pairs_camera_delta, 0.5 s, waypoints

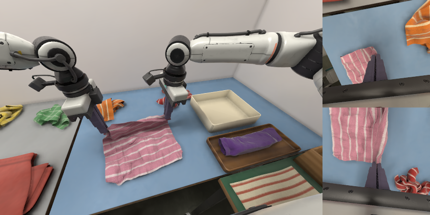R 25 32 488, -8 69 72, -33 -70 64, 2. L -209 76 421, 5 73 68, -22 -66 72, 2. Base. Head -15 42. Camera 438, 0 -74 -67

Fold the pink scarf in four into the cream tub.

R: position x=+14 y=+36 z=-31 rotation rx=-0.1 ry=-0.1 rz=-0.2 grip=-2 | L: position x=+20 y=+47 z=-41 rotation rx=-0.2 ry=+1.3 rz=+0.2 grip=+3 | base forward=+0 left=+0 turn_left=+0.0 | head pan=-0.1 tilt=+0.0
